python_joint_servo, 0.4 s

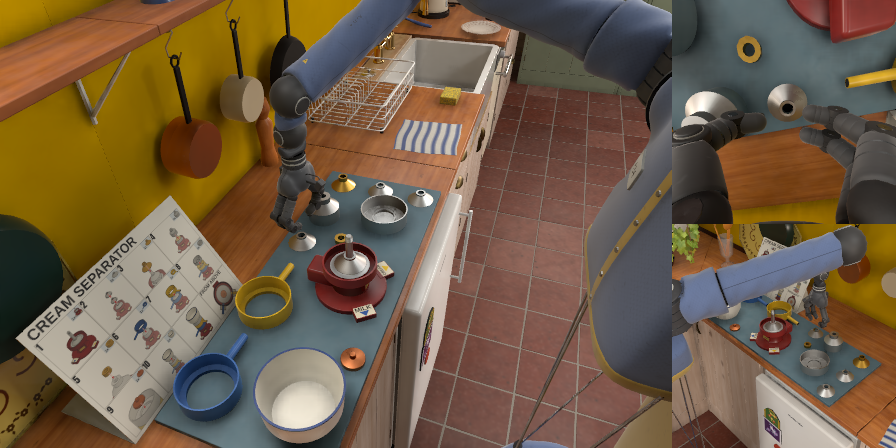R joints 105 30 -127 94 -61 11 82, 819 -220 1000, -1 -1 -100, 34 94 -1, 41, tips 0 -33 159, 15 31 160, -15 31 160. Torso joints 850. Base. Camera 382 686 1819, 27 -72 -64, -95 -31 -5
arm.servo_j([1.834, 0.532, -2.219, 1.636, -1.058, 0.193, 1.424])
arm.gripper.move(0.041)
arm.move_thumb(0.000, -0.033, 0.159)
arm.move_index(0.015, 0.031, 0.160)
arm.move_middle(-0.015, 0.031, 0.160)
torso.move(0.850)
base.move(0.000, 0.000, 0.000)

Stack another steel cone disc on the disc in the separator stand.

arm.servo_j([1.805, 0.529, -2.222, 1.626, -1.037, 0.163, 1.420])
arm.move_thumb(0.000, -0.032, 0.159)
